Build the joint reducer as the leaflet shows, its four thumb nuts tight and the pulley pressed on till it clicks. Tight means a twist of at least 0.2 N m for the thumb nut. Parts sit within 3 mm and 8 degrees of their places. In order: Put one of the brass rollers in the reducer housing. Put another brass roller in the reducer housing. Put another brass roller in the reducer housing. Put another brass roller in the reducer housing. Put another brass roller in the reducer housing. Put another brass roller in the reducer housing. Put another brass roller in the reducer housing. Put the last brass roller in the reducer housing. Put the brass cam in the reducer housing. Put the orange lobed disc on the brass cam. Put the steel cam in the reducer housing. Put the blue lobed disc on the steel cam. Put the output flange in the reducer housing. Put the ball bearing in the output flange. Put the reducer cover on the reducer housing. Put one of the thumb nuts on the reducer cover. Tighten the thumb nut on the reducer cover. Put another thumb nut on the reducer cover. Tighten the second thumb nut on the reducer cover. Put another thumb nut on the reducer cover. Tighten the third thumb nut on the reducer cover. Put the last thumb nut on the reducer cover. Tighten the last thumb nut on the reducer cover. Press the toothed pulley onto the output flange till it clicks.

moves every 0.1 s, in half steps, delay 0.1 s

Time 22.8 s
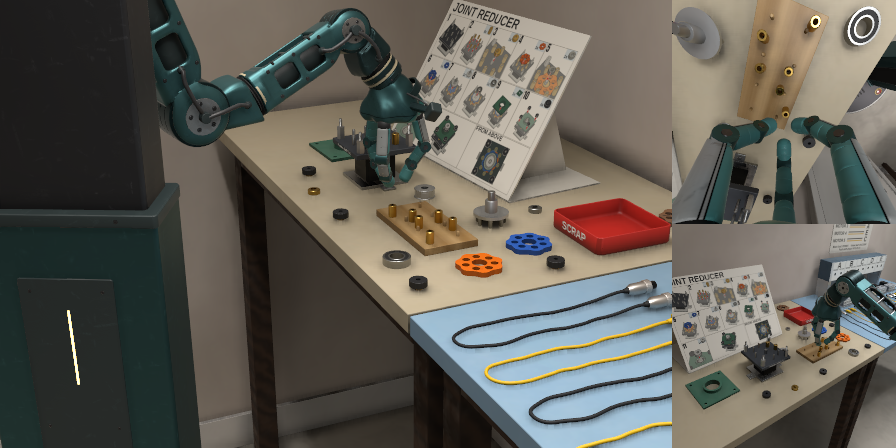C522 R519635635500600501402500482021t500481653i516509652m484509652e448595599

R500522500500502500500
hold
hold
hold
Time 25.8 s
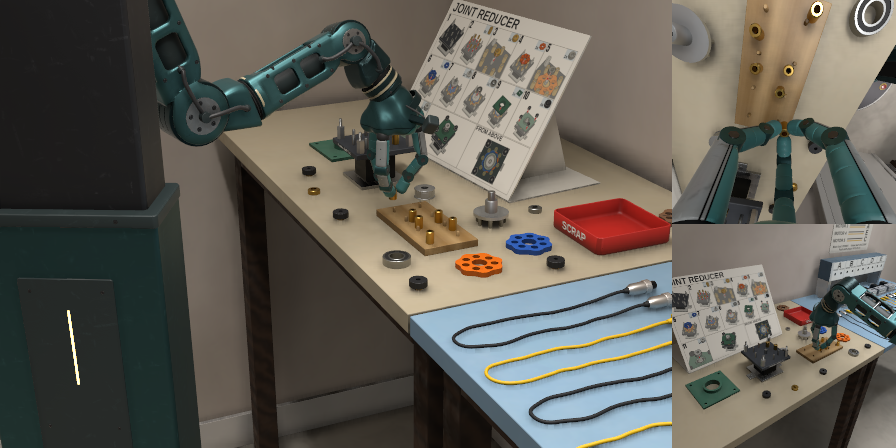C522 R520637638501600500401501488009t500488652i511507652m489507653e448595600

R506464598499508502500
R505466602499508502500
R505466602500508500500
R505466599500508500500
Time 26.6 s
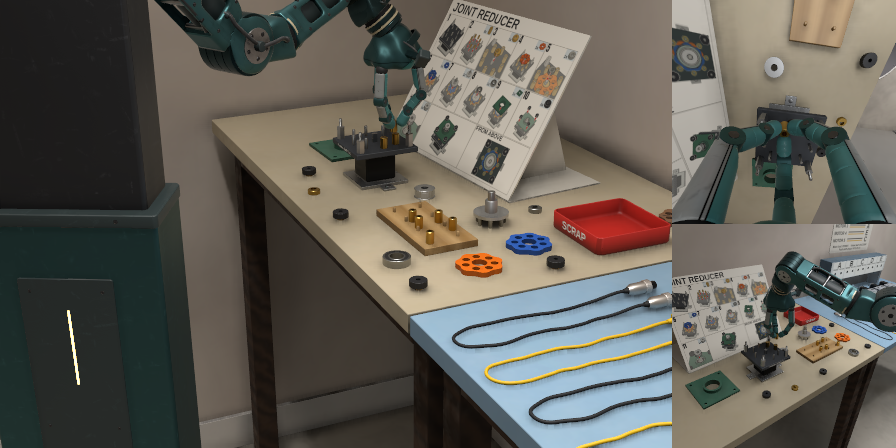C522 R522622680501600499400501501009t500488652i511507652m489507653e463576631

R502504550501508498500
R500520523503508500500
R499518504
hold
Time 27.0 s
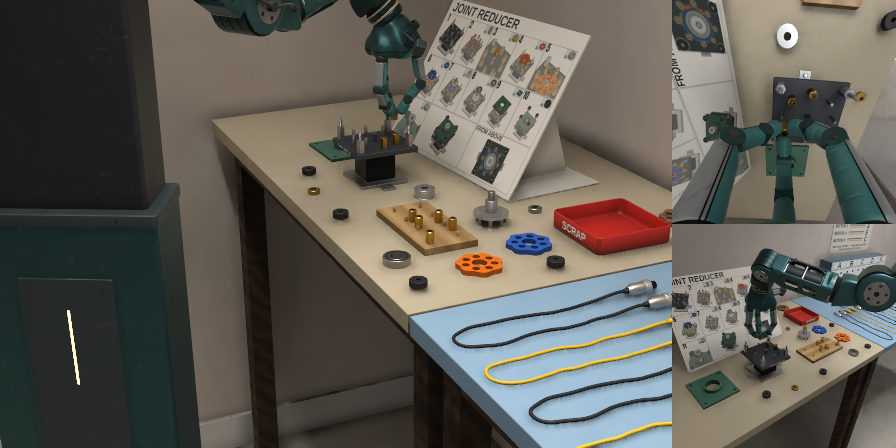C522 R522623692500600499400500508009t500488652i511507652m489507653e466566640

hold
hold
R502510501
R503518500
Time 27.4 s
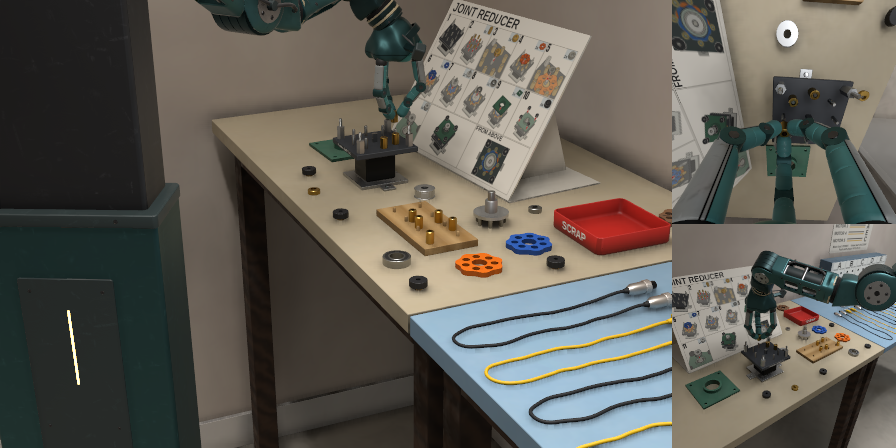C522 R522623692500600500400500508009t500488652i511507652m489507653e466566640

R503516500
R501510498
R500510500498500499500
R500514500
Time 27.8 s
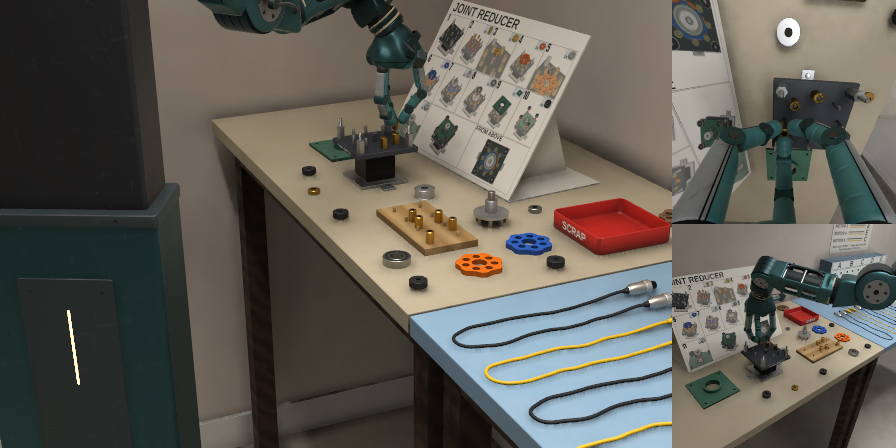C522 R523627692500600500400500508009t500488652i511507652m489507653e466566640

R500514500
R500512500
R500514500
R500512500
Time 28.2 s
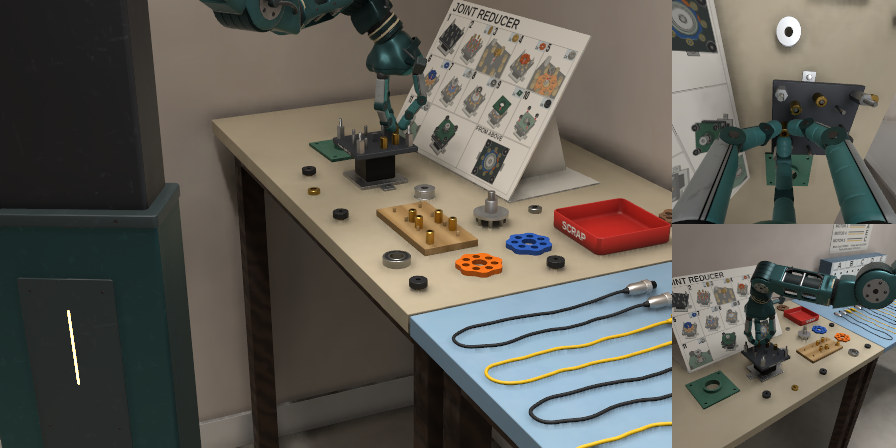C522 R523630692501600499400501508009t500488652i511507652m489507653e466565641

R500506500
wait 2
Rt500501500i498499499m502499499
R500500500t500501500i500500501m501500500
R500498500t500499500i501500500m499500500
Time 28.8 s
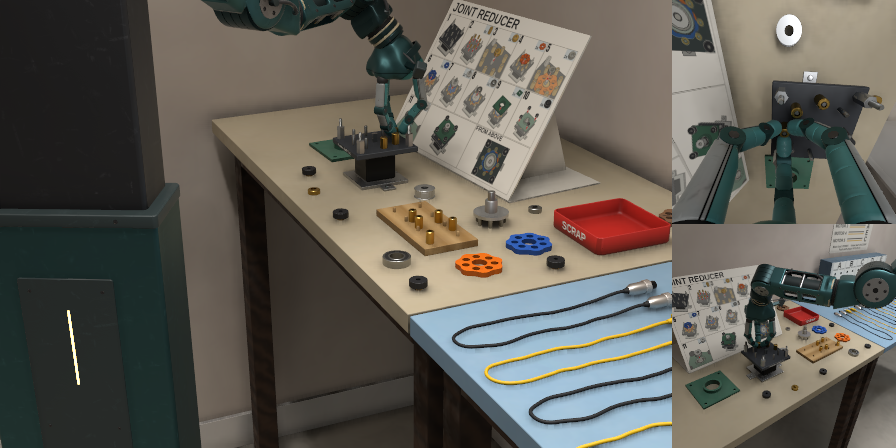C522 R523631692501600499400501508010t500487653i512507652m488507653e466565641

R500496500t500498500i501501500m498501500
R500490500t500497499i502501499
R500480500t500497500i503502500m498501500
R498472499t500496500i503502500m497502500
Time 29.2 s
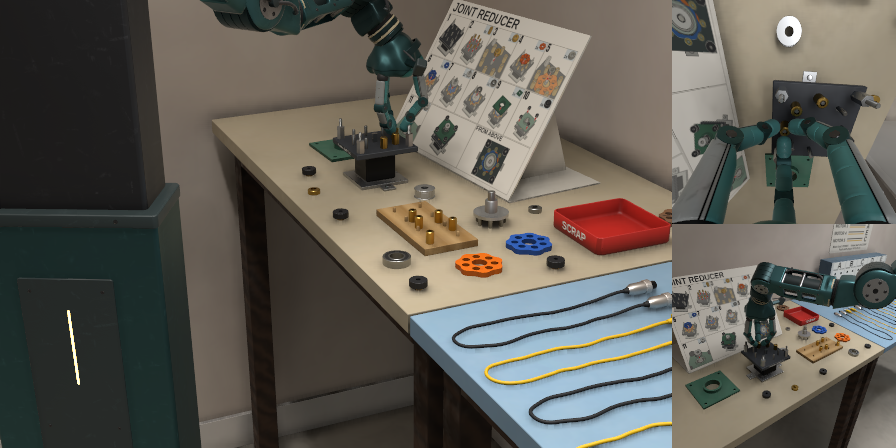C522 R523630692501600499400501508014t500485652i513508652m487508653e466565641

R498466496500498500500
R501464478
R502468454
R504488425499504502500
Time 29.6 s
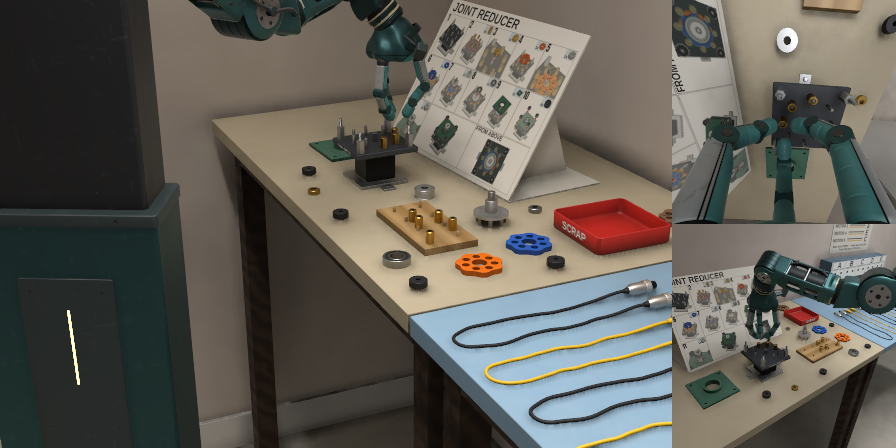C522 R523622689501600500400501507020t500482653i516509653m484509653e465568639

R505512404499508502500
R507524395500510500500
R507528395500510500500
R504528395499510502500
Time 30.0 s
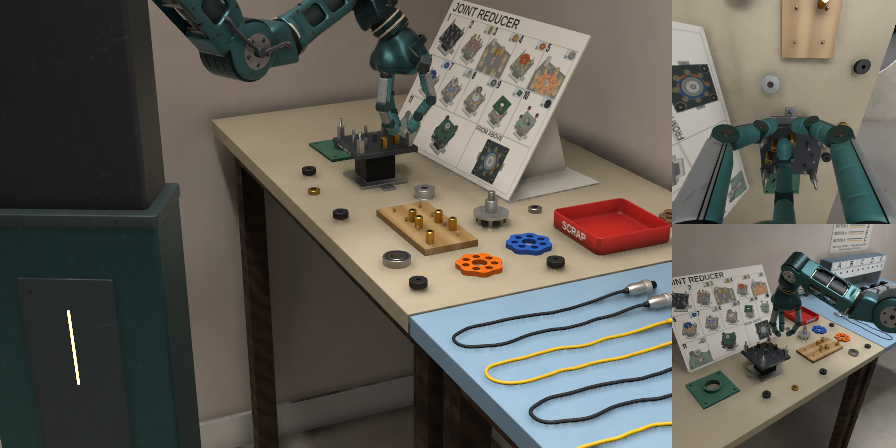C522 R524624668501600500401501513020t500482653i516509653m484509653e462580626

R506528396499510502500
R507528395500510500500
R506528396500510500500
R504526405498510499500
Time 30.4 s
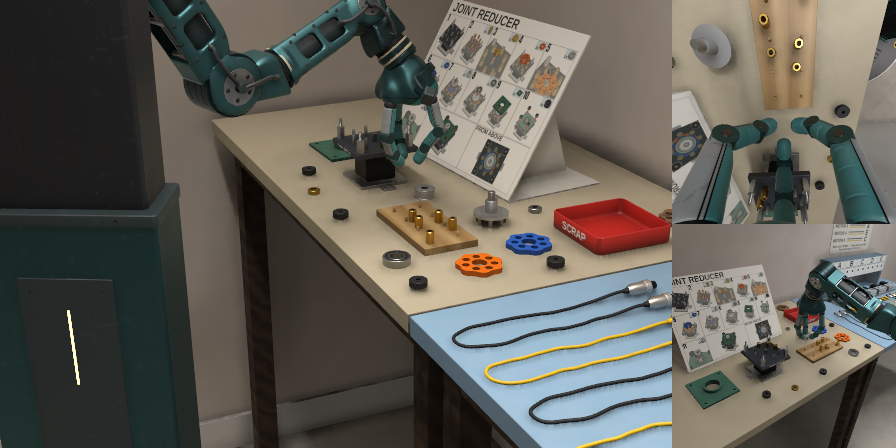C522 R526631645500600500402500520020t500482653i516509653m484509653e458589611

R505526418497508500500
R503530447
R502530474
R502518491
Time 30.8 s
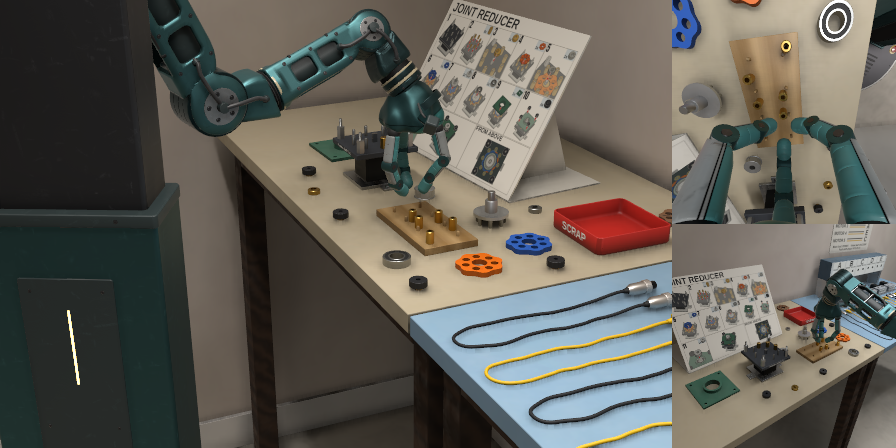C522 R527637630500600499403500525020t500482653i516509653m484509653e454593602

hold
hold
hold
R500514500501500498500
R502526501
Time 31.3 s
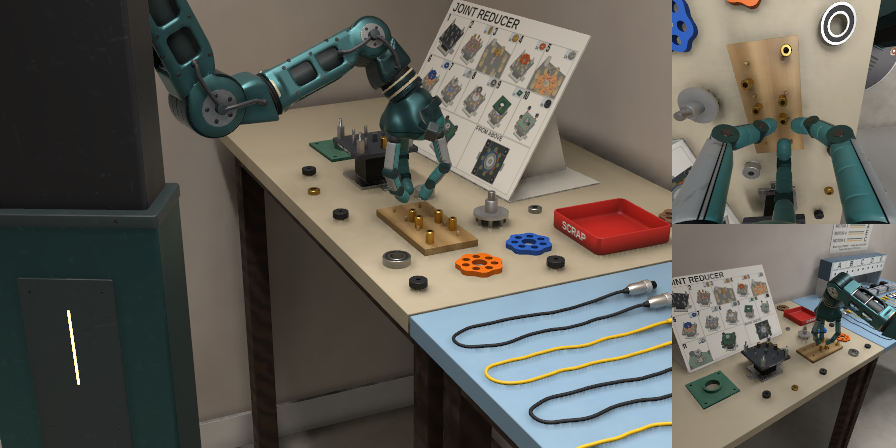C522 R527638629500600499403500525020t500482653i516509653m484509653e453593602

R502526501
R500520500
R500518500
R500516500
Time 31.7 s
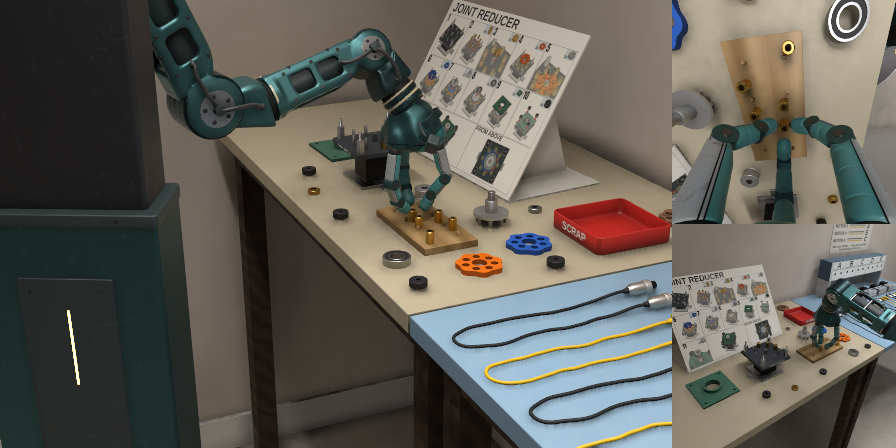C522 R527644629501600500403501525020t500482653i516509653m484509653e453594601

R500508500
hold
hold
Rt500503500i497498500m503498500
R500500500502498501500t500505500i495497500m505497500
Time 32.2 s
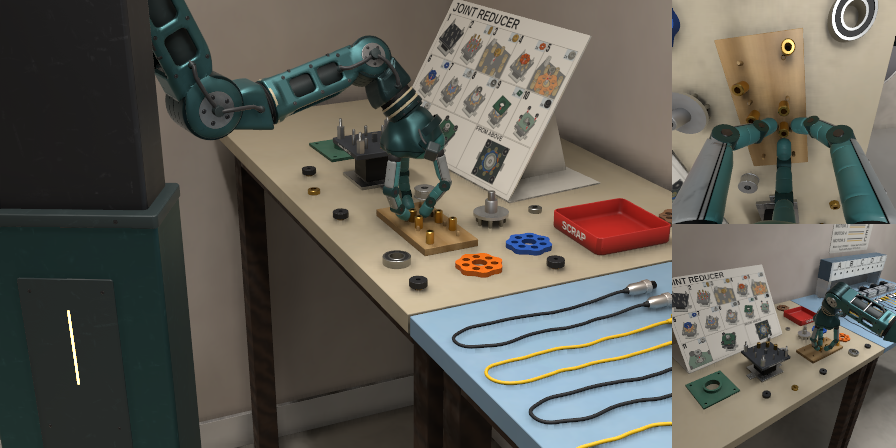C522 R527646629501600500403501525020t500482653i516509653m484509653e452594601

Rt500505500
R500500500500500500500t500505500i495497500m505497500
Rt500505500i495497500m505497500
Rt500502499i497498498m504498498
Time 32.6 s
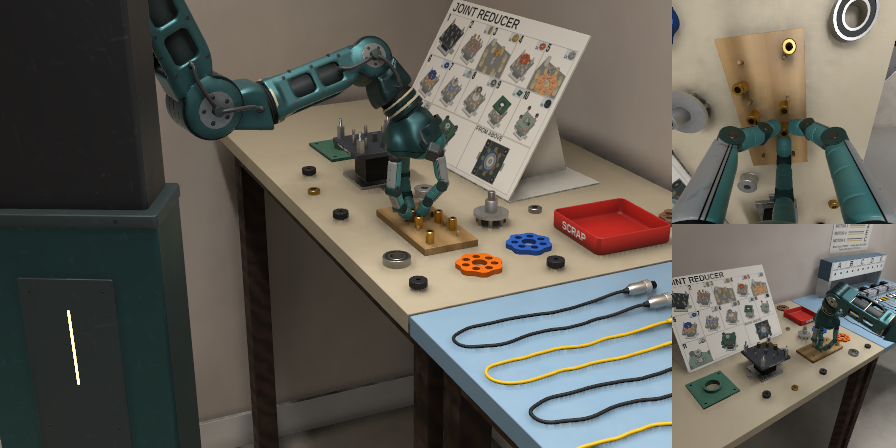C522 R527646629500600500403500524010t500487653i512507653m488507654e452594601

Rt500503497i495497496m505497496
hold
hold
Rt500503499i496498498
hold
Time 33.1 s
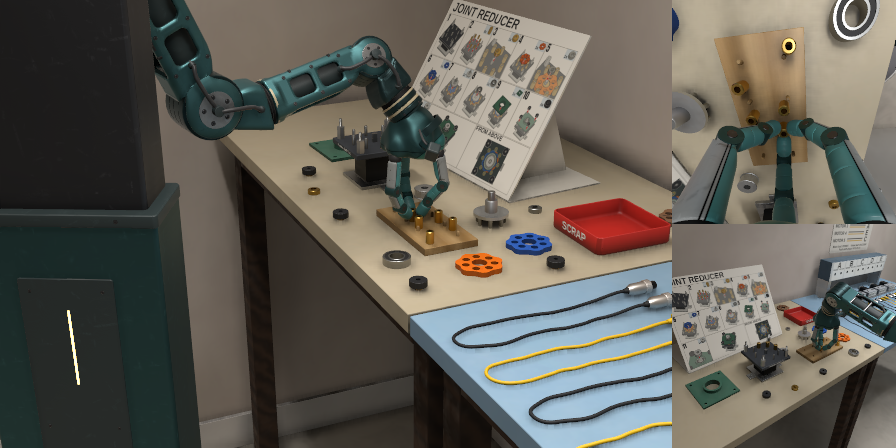C522 R527646629500600500403500524009t500487652i511506652m489506652e452594601

R500496500
R500486500
R499472502500502500500
R500456507
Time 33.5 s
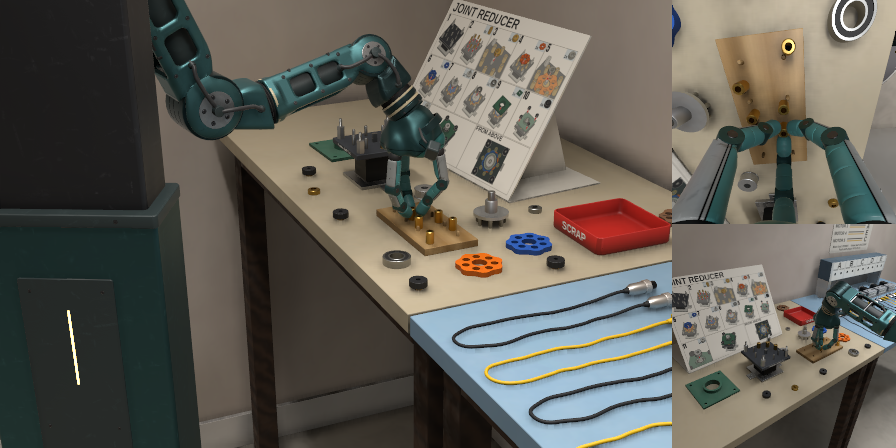C522 R527644629500600500403500524009t500487652i511506652m489506652e453594601

R497444518500500500500
R494446548500494500500
R489458580500490500500
R486470598500488500500
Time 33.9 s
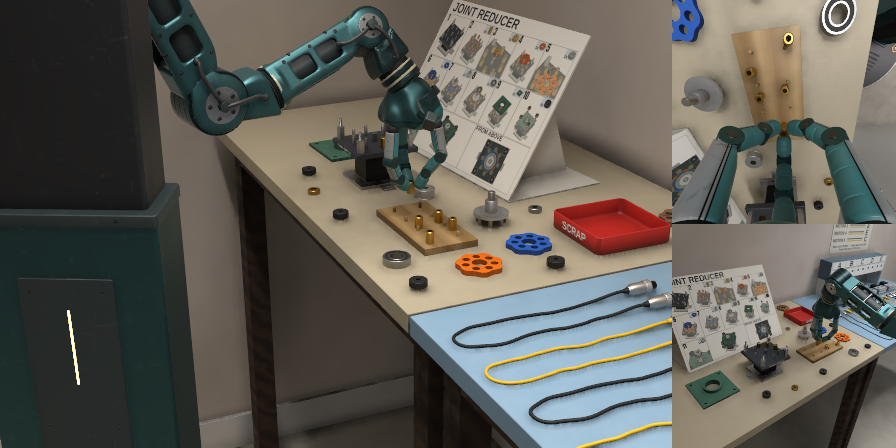C522 R526634634501600500403501523009t500487652i511506652m489506652e455592604

R484478604500486500500
R486478605500484500500
R487478603500484500500
R485478602502486501500i496497498m503497498
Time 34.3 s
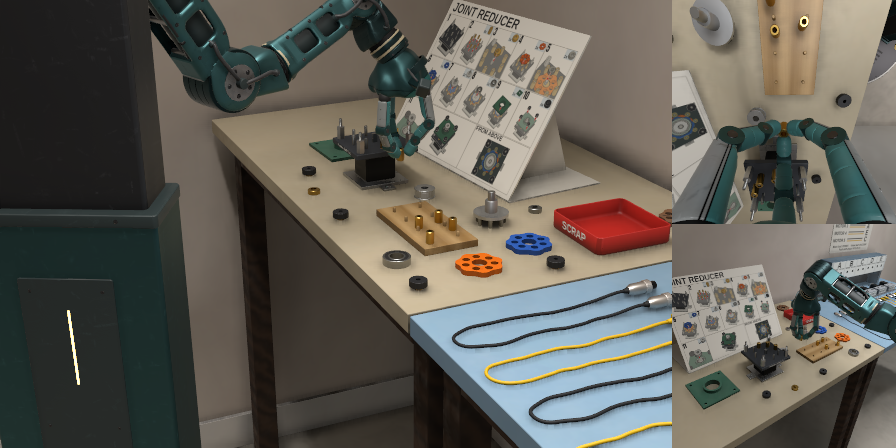C522 R523629654501600500401501514009t500487652i511506652m489506652e458587616

R485478602502486501500
R485480602500484500500
R485480602500484500500
R487482593502486501500
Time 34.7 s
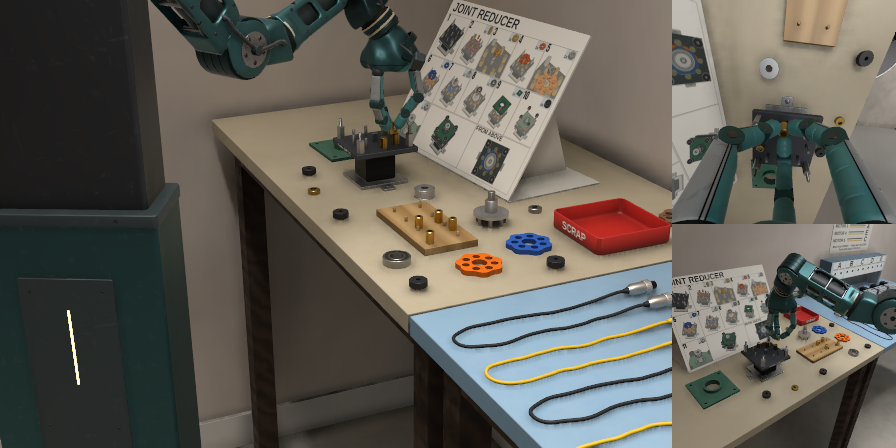C522 R520624676500600500400500503009t500487652i511506652m489506652e461578629

R489488580503490500500
R492504554501494498500
R495516526
R498514509
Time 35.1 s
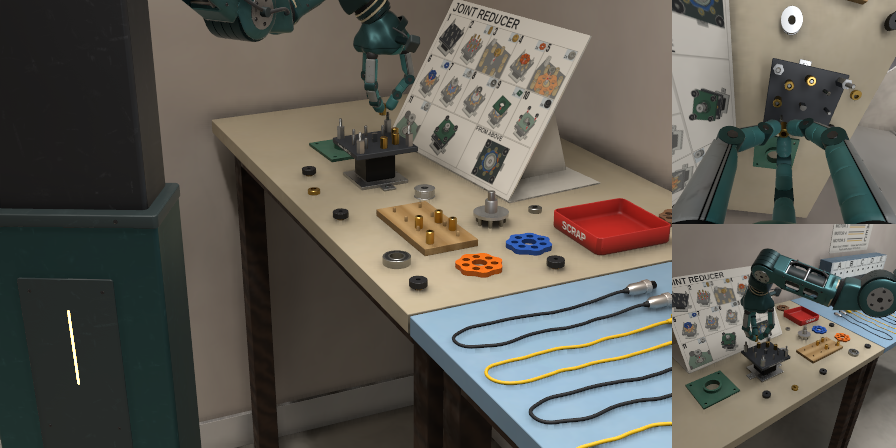C522 R517622696500600499400500493009t500487652i511506652m489506652e463568641

hold
hold
hold
R500508500
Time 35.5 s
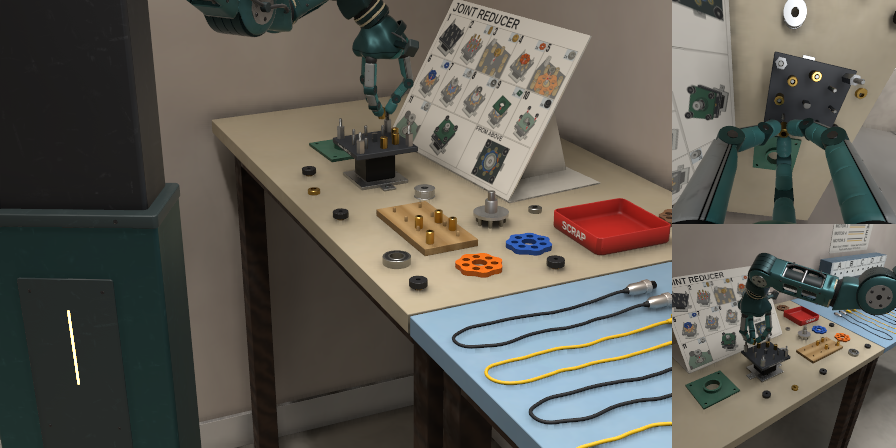C522 R517623697501600500400501493009t500487652i511506652m489506652e463567641

R503518500502500501500t500504498i497497498m503497498
R503516500i497497498m503497498
R500512500i497497498m503497498
R500510500i496497498m503497498
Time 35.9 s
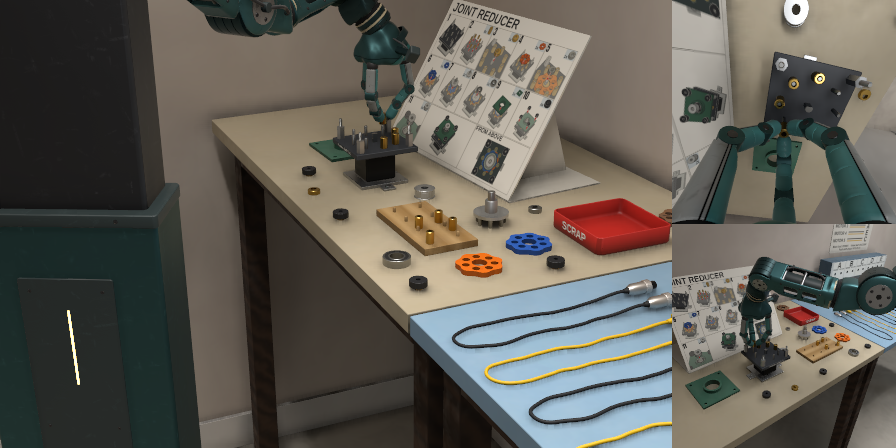C522 R517626697500600500400500493009t500487652i511506652m489506652e463567641

R498512499
R500514500
R500514500
R500514500
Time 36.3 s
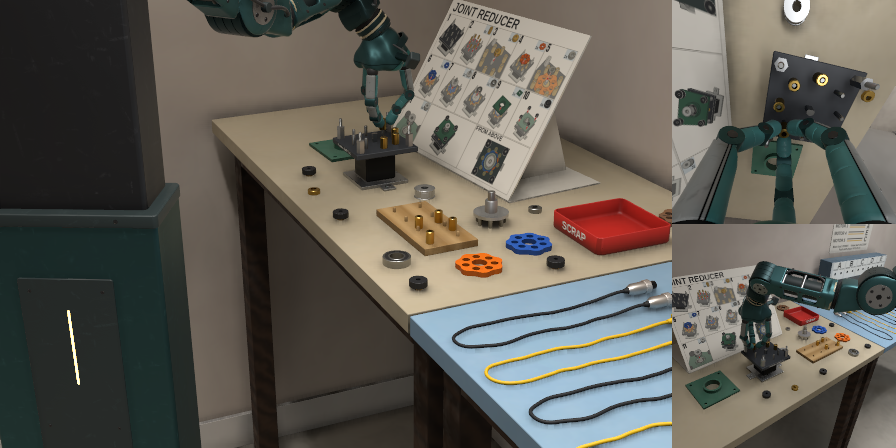C522 R517629697500600500400500493009t500487652i511506652m489507652e463567641

R500514500
hold
hold
hold
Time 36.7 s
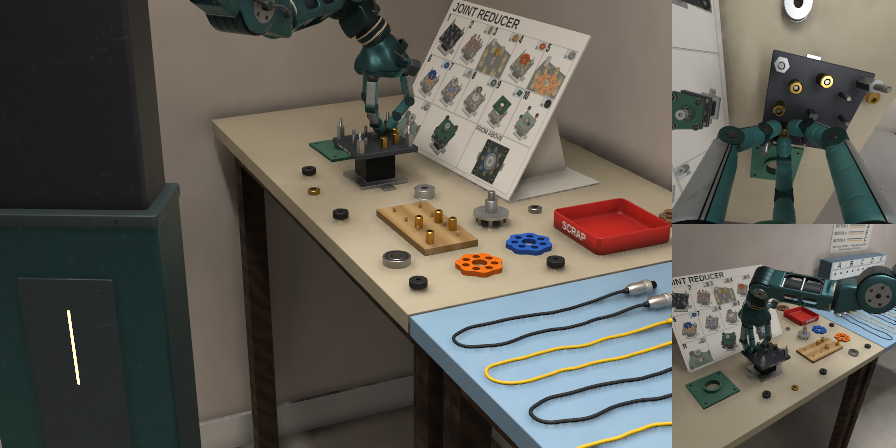C522 R517632697500600501400500493009t500487652i511506652m489507652e463566642

Rt500502499i497497498m503498499
R500498500t500501500i499499500m501499500
Rt500499500i501500500m499500500
R500496500t500499500i501501500m499501500
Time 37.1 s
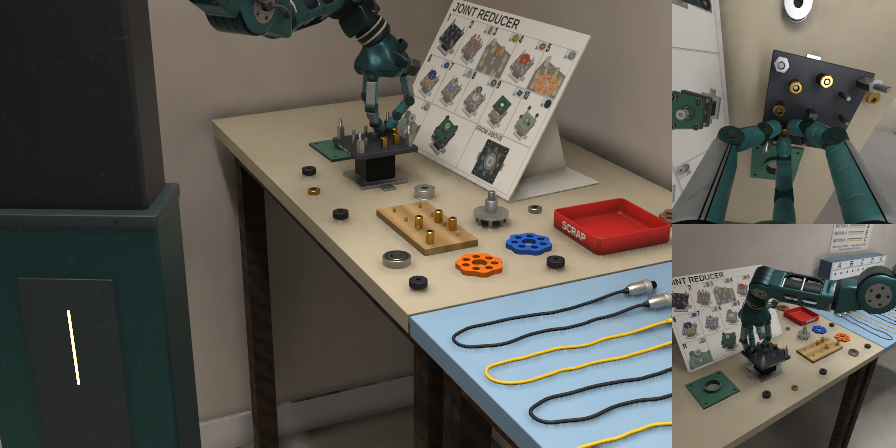C522 R517631697500600501400500493010t500487652i511507652m488507653e463566641

R500488500t500498500i502501500m498501500
R498480499500498500500t500497500i502501500m498501500
R498476499t500497500i503502500m497502500
R502474494500496500500t500497500
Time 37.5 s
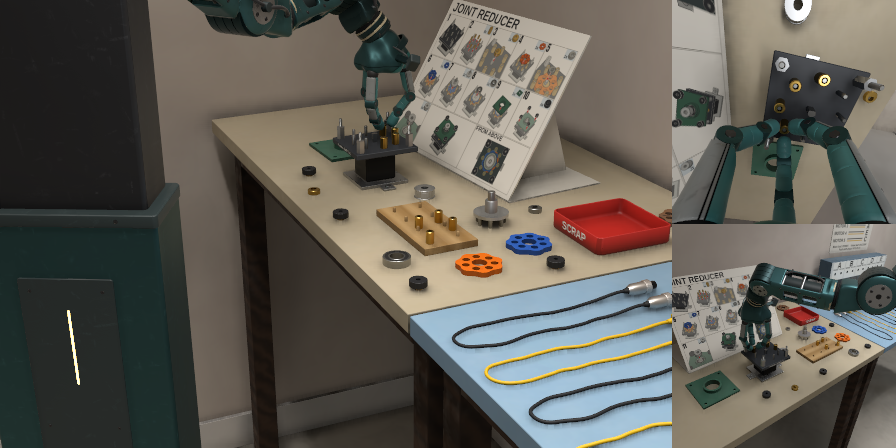C522 R517629697500600501400500493014t500484652i513508653m487508653e463567641

R514474475i502501500
R524478453500496500500
R535482431
R543484414499498502500
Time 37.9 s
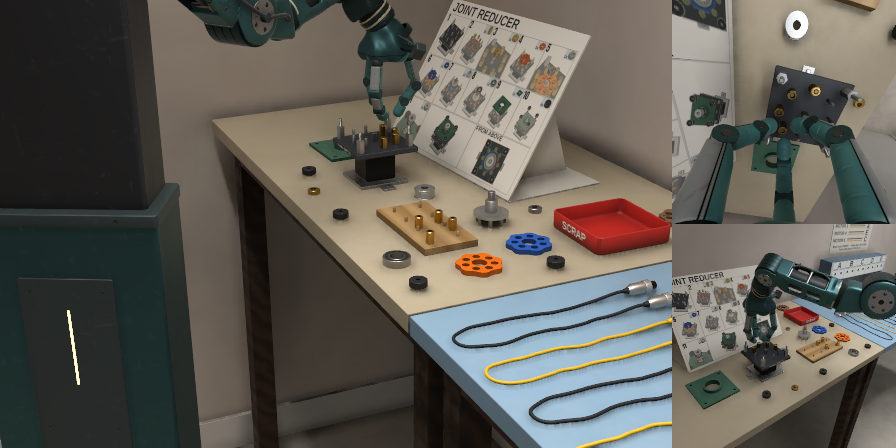C522 R520623692500600501400501490020t500482652i516509653m484509653e463571637

R544488405499498502500
R541496403
R534508403500498500500
R525518401500496500500
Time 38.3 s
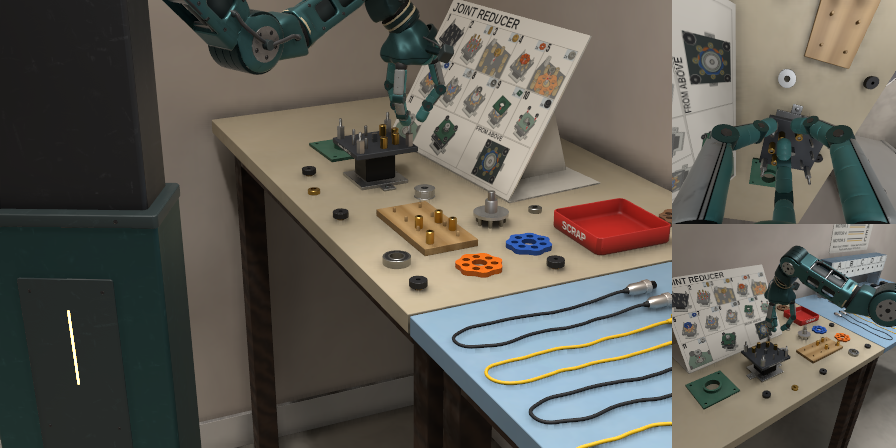C522 R529621672500600501401500489020t500482652i516509653m484509653e466578625

R521528400
R515534401498498499500
R512536401
R513538404
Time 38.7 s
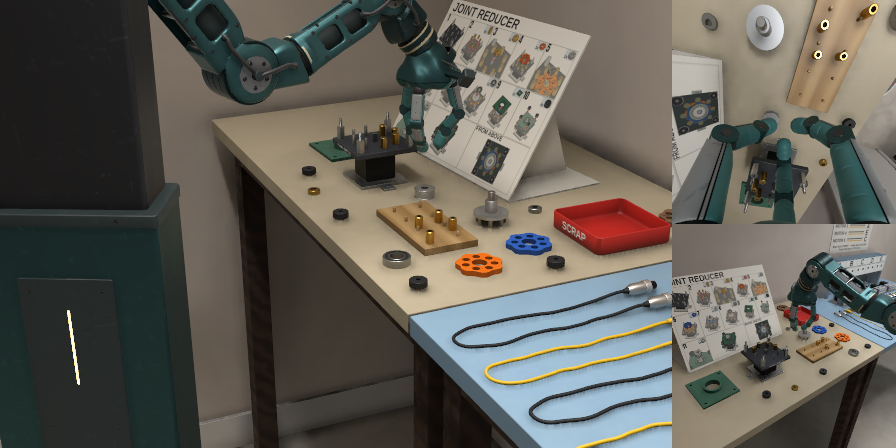C522 R534626650500600501401500486020t500482652i516509653m484509653e464586612

R511538413500498500500
R508536426500496500500
R506532452500496500500
R504530475500496500500
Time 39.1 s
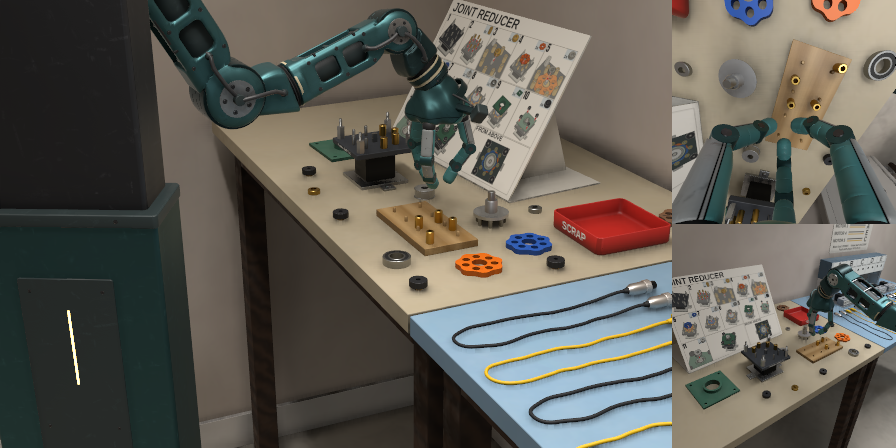C522 R537635631500600501401500485020t500482652i516509653m484509653e460590601

R502520491498496499500
hold
hold
hold
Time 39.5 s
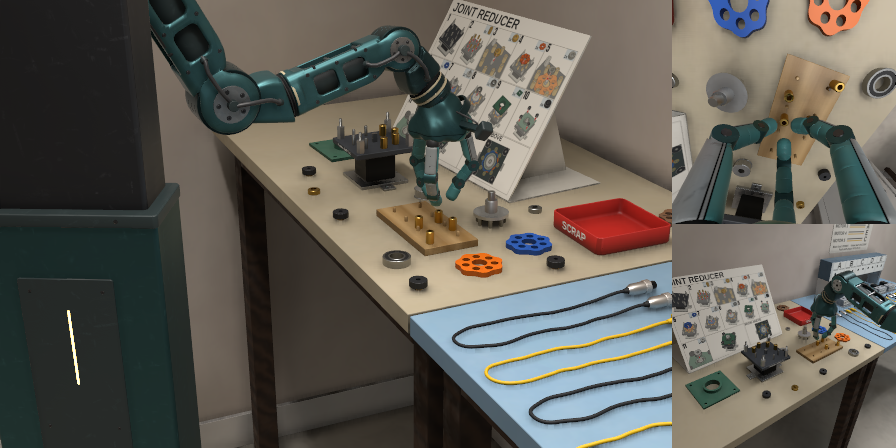C522 R537639628500600500402500482020t500482652i516509653m484509653e459591599

R500510500
R499522502499502502500
R499524502
R502518501
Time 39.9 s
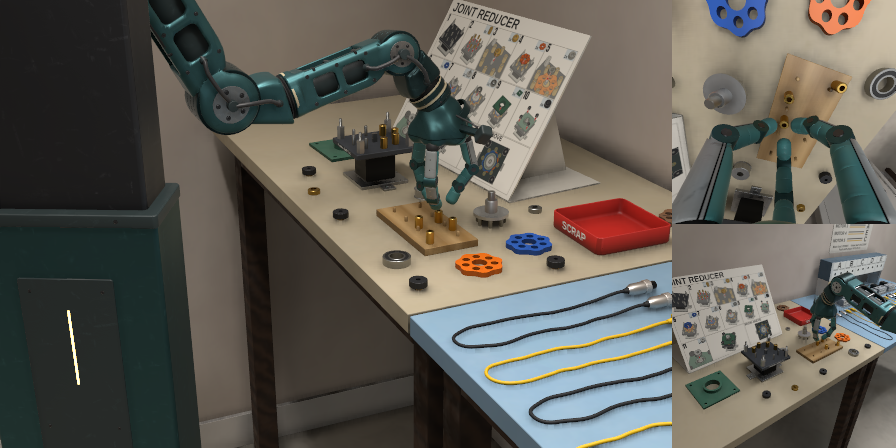C522 R537641628500600500401500483020t500482652i516509653m484509653e459591600

R500516500
R500516500
hold
hold
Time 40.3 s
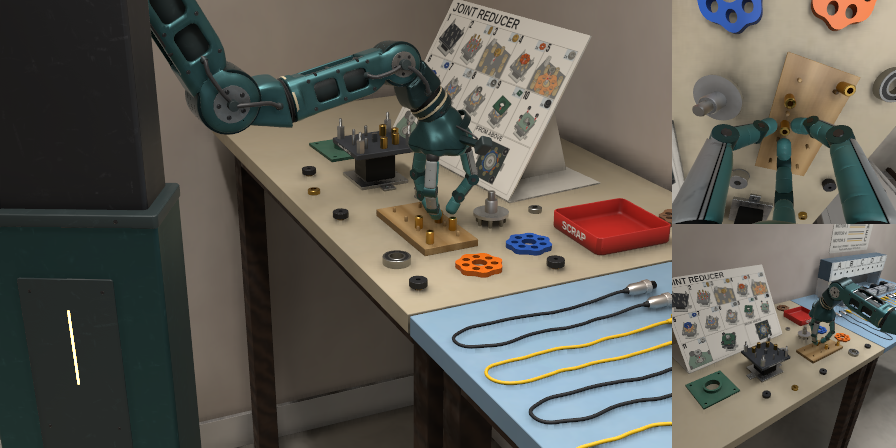C522 R537645628500600500401500483020t500482652i516509653m484509653e459591600

hold
Rt500505500i495497500m505497500
hold
Rt500505500i495497500m505497500
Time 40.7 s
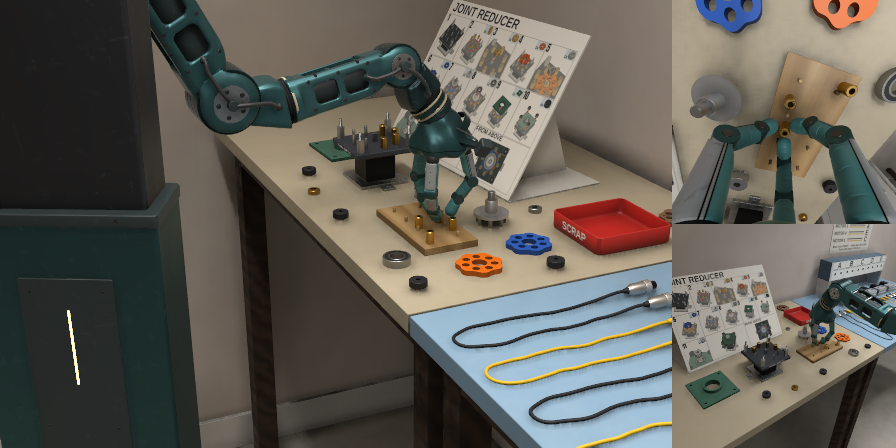C522 R537646628500600500401500483015t500484652i514508653m486508653e459591600

Rt500505500i495497500m505497500
Rt500501500i498499499m502499499
Rt500503498i494497496m506497496
hold
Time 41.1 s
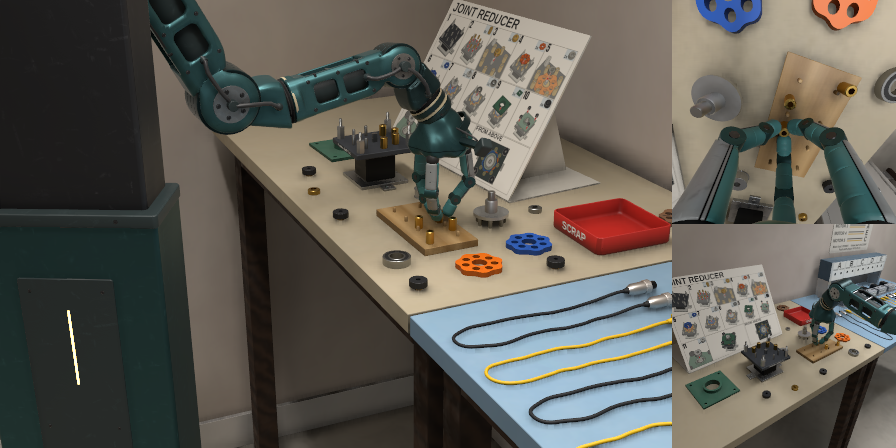C522 R537645628500600500401500483010t500487653i512507653m489507654e459591600

Ri495497497m505497497
Ri496498498m504498498
hold
hold
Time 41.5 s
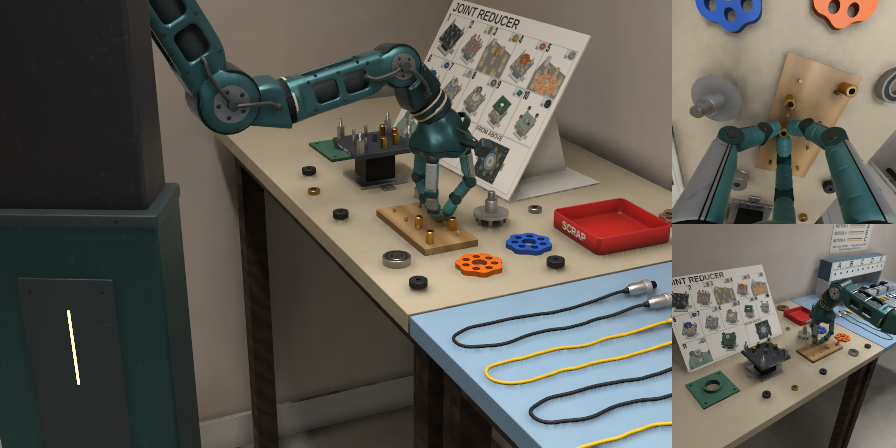C522 R537646628500600500401500483009t500487652i511506652m489506652e459591600

R500488500
R498476503500498500500
R491470518500494500500
R481470538500490500500
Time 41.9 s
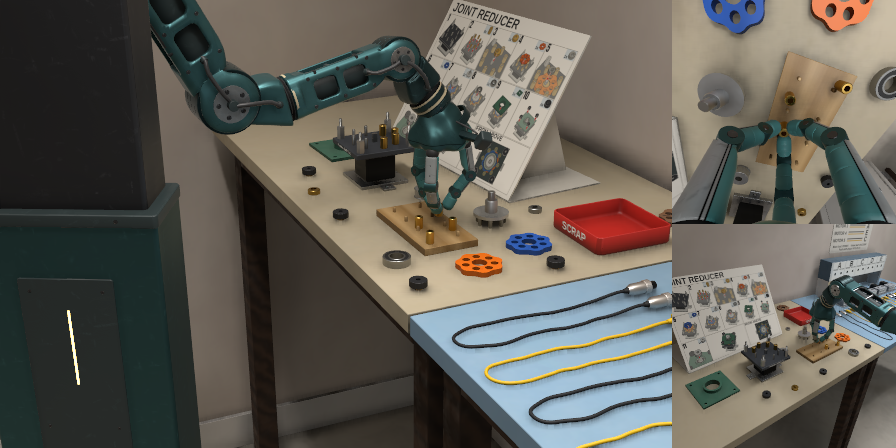C522 R537642629500600500402500482009t500487652i511506652m489506652e459591600

R471468558500486500500
R464468573500482500500
R461468581500478500500
R460468583502478501500
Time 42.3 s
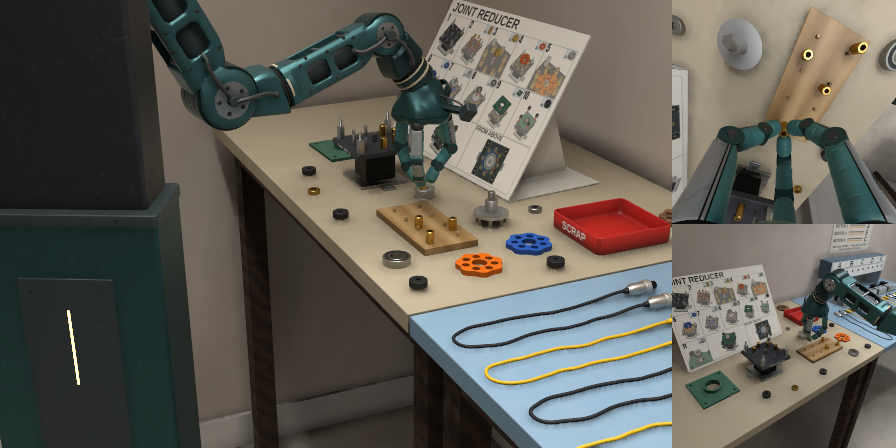C522 R531636640501600500404500472009t500487652i511506652m489506652e458591604

R460468583502478501500
R460466583500478500500
R460468583499478502500
R460468583500478503500
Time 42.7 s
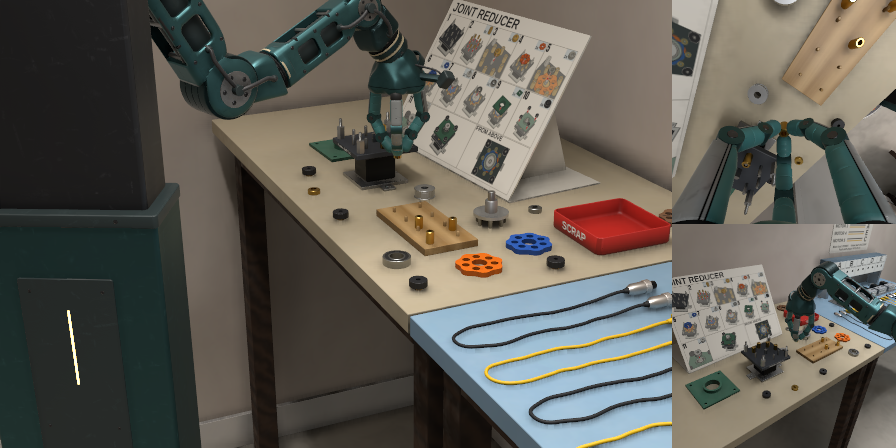C522 R521628660501600500411500455009t500487652i511506652m489506652e457589611

R461468584502478501500
R465470586500480500500
R469478587500480500500
R477484590502482501500
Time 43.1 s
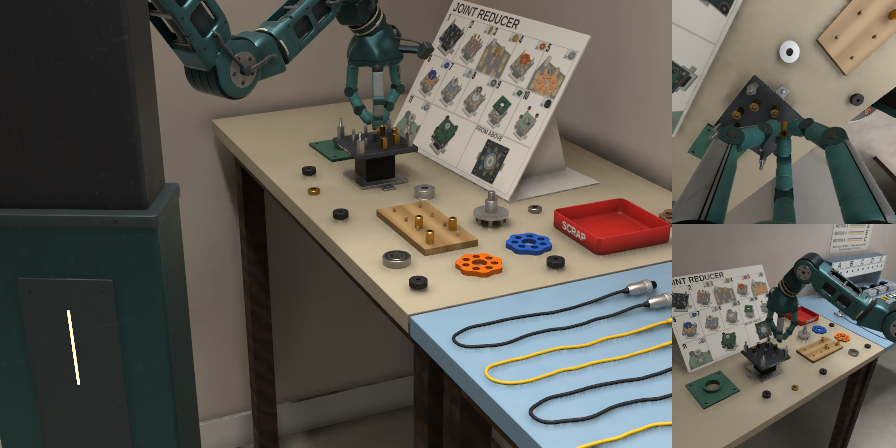C522 R513622679500600499419500441009t500487652i511506652m489506652e457585621

R484492584502486501500
R491502571502488501500
R496514545501492498500
R500520520501496498500
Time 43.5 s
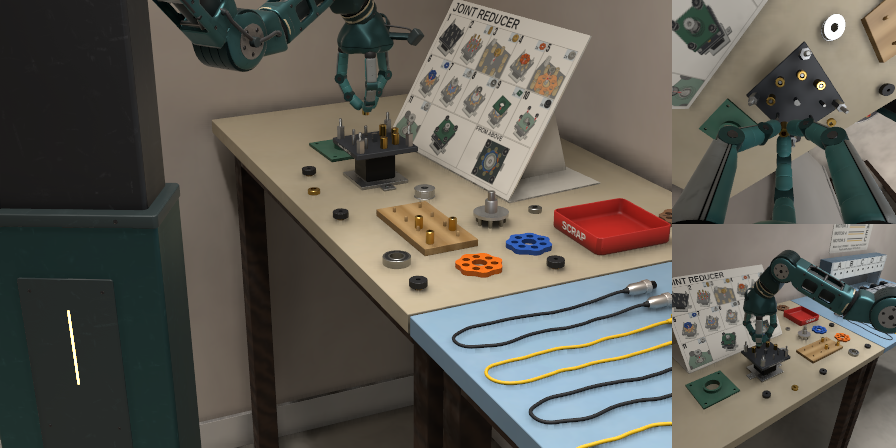C522 R510621696499600499426499432009t500487652i511506652m489506652e459578632

R501514506
hold
hold
R500502500
